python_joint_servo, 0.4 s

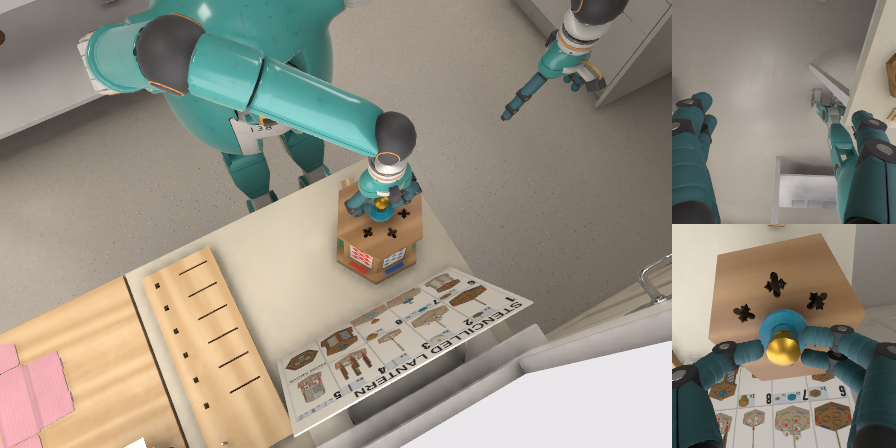R joints 146 18 -126 78 -26 62 150, 444 73 1055, 0 0 -100, 12 99 0, 31, tips 0 -26 130, 12 22 131, -12 22 131. L joints 93 96 -65 97 -73 101 -65, 416 433 1107, 0 0 -100, 0 -100 0, 126, tips 0 75 145, 12 -74 147, -12 -74 147. Torso joints 473. Base. Camera 733 -149 1885, -33 15 -93, 47 88 -3
right.servo_j([2.550, 0.323, -2.203, 1.357, -0.451, 1.089, 2.618])
right.gripper.move(0.031)
right.move_thumb(0.000, -0.026, 0.130)
right.move_index(0.012, 0.022, 0.131)
right.move_middle(-0.012, 0.022, 0.131)
left.servo_j([1.616, 1.684, -1.131, 1.700, -1.276, 1.768, -1.134])
left.gripper.move(0.126)
left.move_thumb(0.000, 0.075, 0.145)
left.move_index(0.012, -0.074, 0.147)
left.move_middle(-0.012, -0.074, 0.147)
torso.move(0.473)
base.move(0.000, 0.000, 0.000)

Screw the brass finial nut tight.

right.servo_j([2.535, 0.335, -2.177, 1.359, -0.486, 1.098, 2.517])
right.move_thumb(0.000, -0.025, 0.130)
right.move_middle(-0.012, 0.024, 0.130)
